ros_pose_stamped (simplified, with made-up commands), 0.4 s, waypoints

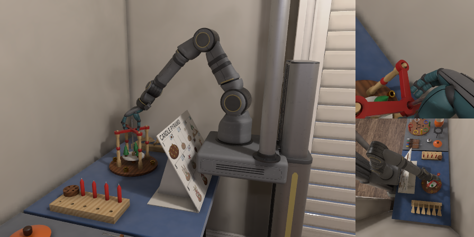R 530 -32 188, 2 -3 -100, 99 13 1, 43, tips 13 11 104, 19 67 105, 5 67 105. Base. Camera -5 1032 537, 27 -93 -25, -96 -28 0
pose: {position: {x: 0.5296, y: -0.0318, z: 0.1877}, orientation: {x: 0.659, y: 0.752, z: -0.003, w: 0.015}}
gripper: {position: 0.0435}
thumb: {thumb_x: 0.0129, thumb_y: 0.0109, thumb_z: 0.1045}
index: {index_x: 0.0195, index_y: 0.0667, index_z: 0.1053}
middle: {middle_x: 0.0055, middle_y: 0.0672, middle_z: 0.1052}
base: {forward: 0.0000, left: 0.0000, turn_left: 0.000}

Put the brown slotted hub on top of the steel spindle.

pose: {position: {x: 0.5296, y: -0.0316, z: 0.1927}, orientation: {x: 0.659, y: 0.752, z: -0.003, w: 0.015}}
gripper: {position: 0.0461}
thumb: {thumb_x: 0.0129, thumb_y: 0.0082, thumb_z: 0.1044}
index: {index_x: 0.0197, index_y: 0.0704, index_z: 0.1054}
middle: {middle_x: 0.0055, middle_y: 0.0707, middle_z: 0.1052}
base: {forward: 0.0001, left: -0.0001, turn_left: 0.000}
